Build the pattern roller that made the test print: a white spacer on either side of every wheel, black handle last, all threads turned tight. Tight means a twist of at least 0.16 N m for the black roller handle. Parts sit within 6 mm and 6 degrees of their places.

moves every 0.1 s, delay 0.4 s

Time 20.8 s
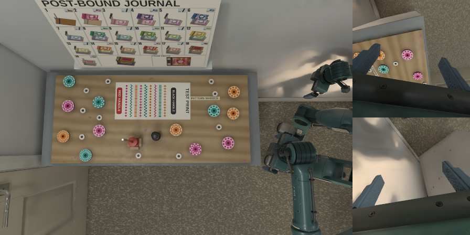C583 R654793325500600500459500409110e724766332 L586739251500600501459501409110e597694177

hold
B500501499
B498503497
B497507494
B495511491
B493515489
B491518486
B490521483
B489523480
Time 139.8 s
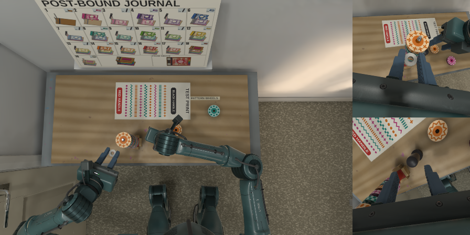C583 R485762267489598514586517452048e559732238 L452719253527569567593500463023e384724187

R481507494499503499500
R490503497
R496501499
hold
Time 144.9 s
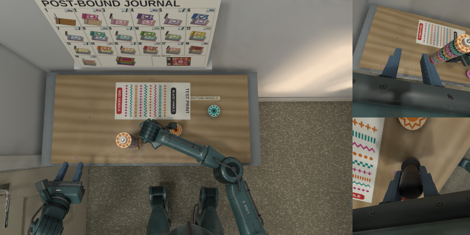C583 R478778266502600500557499418031e546730235 L419715241501569573600499499037e379721155

R500480500e500480500 L500480500e500479500
R500479500e500479500 L500479500e500478500
R500478500e500478500 L500478500e500478500
R500480500e500479500 L500479500e500478499
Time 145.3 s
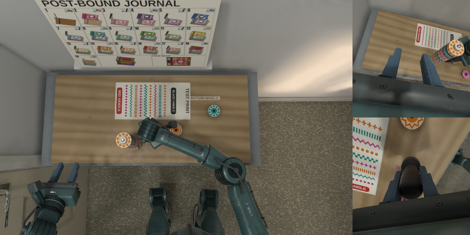C583 R478768266502600500557499418031e546721235 L419705241501569573600499499037e379712155

R500478500e500478500 L500478500e500478500
R500477500e500478500 L500478500e500478500
R500478500e500478500 L500478500e500478500
R500479500e500478500 L500479500e500478500
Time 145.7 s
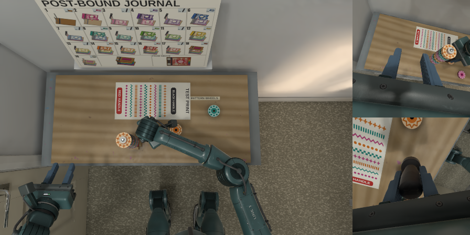C583 R478759266502600500557499418031e546712235 L419696241501569573600499499037e379703155

R500479500e500478500 L500479500e500478499
R500477500e500477500 L500478500e500477500
R500476500e500477500 L500477500e500476500
R500479500e501478500 L500479500e500477498
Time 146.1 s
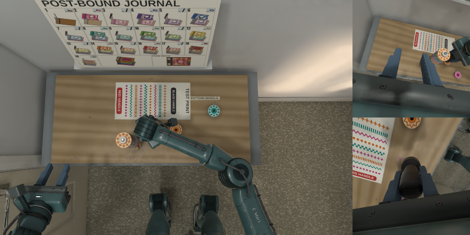C583 R478750266502600500557499418031e546703235 L419687241501569573600499499037e379694155

R500484499e501481500 L500484500e500479495
R500490500e501487500 L500490500e500485496
R500495500 L500495500e500493498
hold
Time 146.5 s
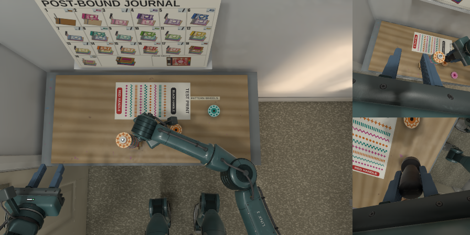C583 R478741266502600500557499418031e546693235 L419678241501569573600499499037e379684155

hold
hold
hold
R504492500500493500500
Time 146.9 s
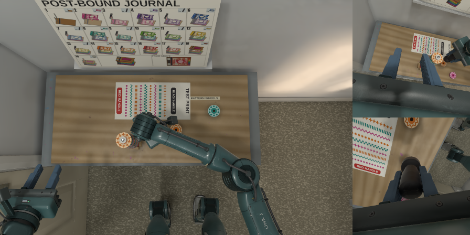C583 R478739265502600500557499418031e546690235 L419676241501569573600499499037e379680154

R508484500500485500500
R515470499500472500500
R520458498500461501500
R522452498500453501500
R520453497500450500500e519468503
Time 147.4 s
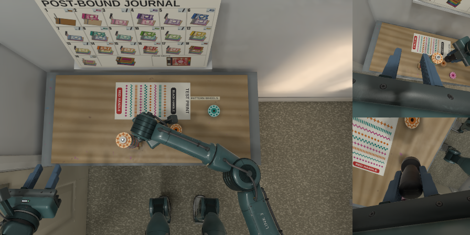C583 R480734265502600501568499427031e548689236 L419676241501569573600499499037e379680154

R514464496500449499500e512469501
R509477496499450499500e509480499
R504492496499460500500
R501499498499472500500 L500500500
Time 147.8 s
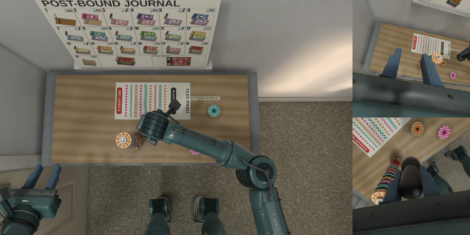C583 R489715265501600501599499487031e557679238 L419676241501569573600499499037e379680154

R500502499500486500500
hold
hold
hold
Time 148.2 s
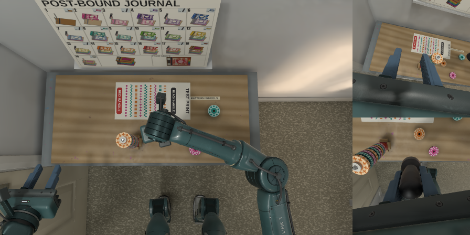C583 R491712264502600500594498535031e559674238 L419676241501569573600499499037e379680154

B499500505
B499500518
B500500536
B501500552
B500500561
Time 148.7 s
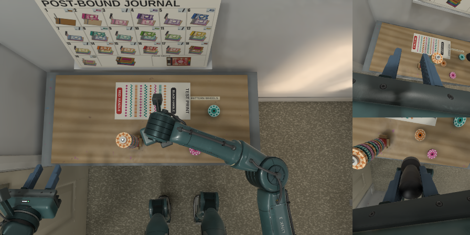C583 R491712264502600501592498539031e559674238 L419676241501569573600499499037e379680153

B500500562
R500499499 B500500555
B500500542
B500500524
